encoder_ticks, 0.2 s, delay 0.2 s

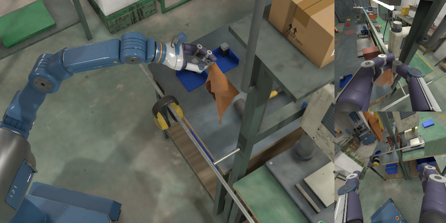R joints 172 25 91 41 -62 24, 578 -179 554, 39 81 -43, 76 -55 -35, 126, tips 0 -75 146, 12 74 147, -12 74 147. L joints 151 10 39 156 46 -73, 765 397 704, 86 30 -41, 35 -94 4, 0, tips 0 2 145, 12 1 146, -12 -5 148. Torso joints 744. Camera 878 -298 1635, -18 47 -87, 97 25 -7
4002,2333,3088,2518,1341,2320,126,0,-75,146,12,74,147,-12,74,147,3765,2160,2494,3826,2567,1222,0,0,2,145,12,1,146,-12,-5,148,744

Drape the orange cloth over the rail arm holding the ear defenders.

4001,2332,3088,2519,1341,2320,126,0,-75,146,12,74,147,-12,74,147,3763,2161,2498,3820,2548,1224,0,0,-9,140,12,9,142,-12,7,143,744
